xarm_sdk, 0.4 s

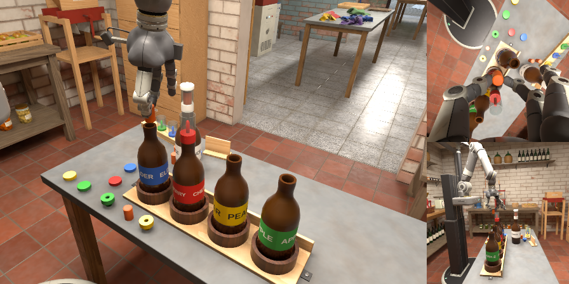R 403 -183 325, -1 15 -99, 86 51 6, 19, tips 0 -22 175, 30 95 176, 0 20 177, -30 96 176. Camera -15 -685 612, 68 51 -52, 61 -79 3
arm.set_servo_cartesian([402.8, -183.4, 324.5, 176.4, -7.6, 121.1])
arm.set_gripper_position(109)
arm.move_thumb(0.0, -22.5, 175.4)
arm.move_index(30.3, 95.0, 176.3)
arm.move_middle(0.0, 20.3, 177.2)
arm.move_ring(-30.3, 96.2, 176.0)

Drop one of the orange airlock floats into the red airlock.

arm.set_servo_cartesian([437.4, -248.6, 362.5, 176.6, -7.6, 121.1])
arm.set_gripper_position(26)
arm.move_thumb(0.0, -14.9, 173.0)
arm.move_index(30.3, 95.8, 175.8)
arm.move_middle(0.0, 9.2, 173.3)
arm.move_ring(-30.3, 95.8, 176.2)
